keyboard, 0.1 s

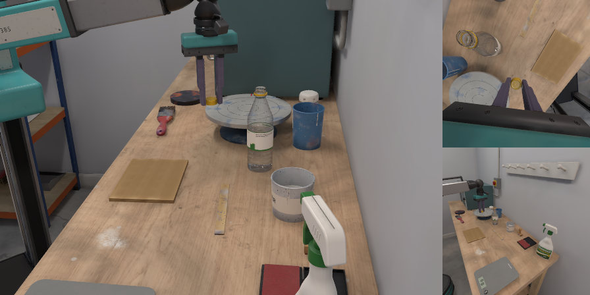R -37 406 1137, 0 100 0, -97 0 -23, 31. Camera 572, -1 43 90, 100 3 0

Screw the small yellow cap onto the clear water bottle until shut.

> d15 r15 s7 q7 x31
